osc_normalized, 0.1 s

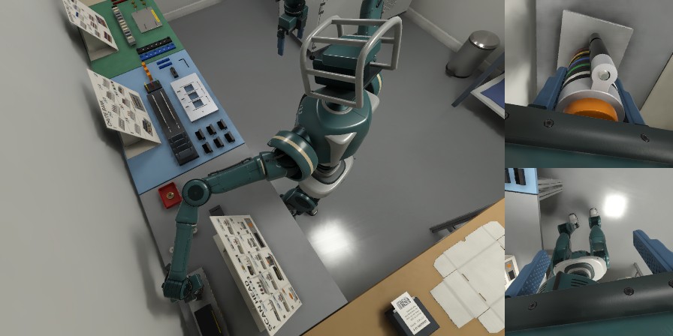R 324 -138 1352, 0 0 -100, 0 -100 0, 110. L 69 752 948, 0 0 -100, -36 -93 0, 56. Base. Camera -145 578 2004, 32 -31 -90, -75 -66 -5

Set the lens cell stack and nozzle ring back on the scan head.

[0.000, 0.000, 0.000, 0.000, 0.000, 0.000, -1.00, 0.004, 0.004, -0.006, 0.000, 0.000, 0.000, 0.21, 0.000, 0.000, 0.000]
